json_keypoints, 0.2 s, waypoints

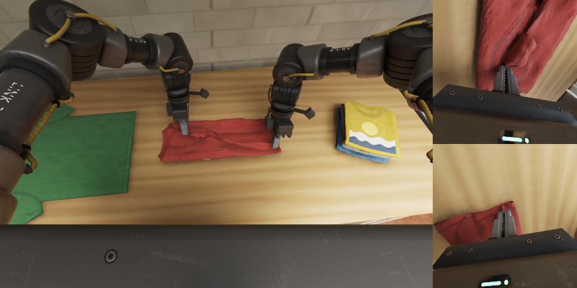R 472 -204 23, -30 -3 -95, -95 -9 30, 4. L 524 114 28, -31 -3 -95, -95 -9 31, 3. Base. Head 0 60. Camera 116 0 645, 50 0 -87, 0 -100 0
{"right": {"points": [508.7, -200.8, 137.6, 483.5, -203.3, 19.7, 461.2, -205.4, 26.9]}, "left": {"points": [561.1, 118.1, 142.1, 513.0, 112.8, 31.7, 535.1, 115.0, 24.4]}, "base": [0.0, 0.0, 0.000], "head": [0.000, 1.052]}

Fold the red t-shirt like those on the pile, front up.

{"right": {"points": [508.8, -200.9, 137.2, 483.6, -203.4, 19.3, 461.2, -205.5, 26.5]}, "left": {"points": [560.8, 117.8, 141.9, 512.4, 112.7, 31.6, 534.7, 114.9, 24.2]}, "head": [-0.003, 1.051]}
